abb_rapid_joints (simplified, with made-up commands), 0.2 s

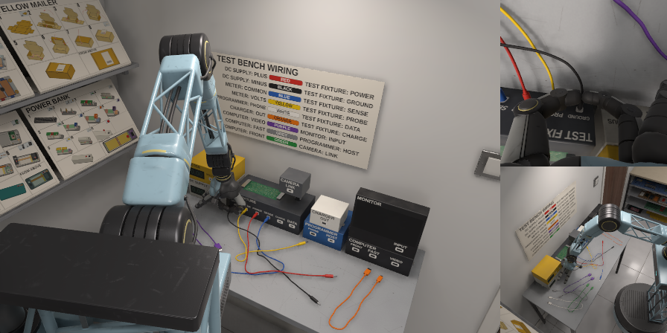R joints -8 63 -7 94 0 15 -69, 792 11 34, 16 -9 -98, 28 96 -4, 0, tips 0 -15 158, 30 127 154, 0 7 160, -30 129 153. Torso joints 678. Base. Camera -403 -237 975, 85 12 -52, 15 -99 2
MoveAbsJ [-7.8,62.8,-6.7,93.7,0.3,14.8,-69.0], v10, fine, tool0;
g_MoveTo 0.0;
Set_thumb [0.0,-15.1,158.0];
Set_index [30.3,127.3,154.5];
Set_middle [0.0,7.1,159.6];
Set_ring [-30.3,128.6,153.2];
Set_torso [677.9];
Set_base [0.0,0.0,0.0];

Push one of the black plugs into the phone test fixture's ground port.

MoveAbsJ [-7.8,62.8,-6.6,93.5,0.3,14.9,-69.0], v10, fine, tool0;
Set_thumb [0.0,-12.1,156.8];
Set_index [30.3,126.6,155.1];
Set_middle [0.0,3.3,158.2];
Set_ring [-30.3,128.1,153.7];
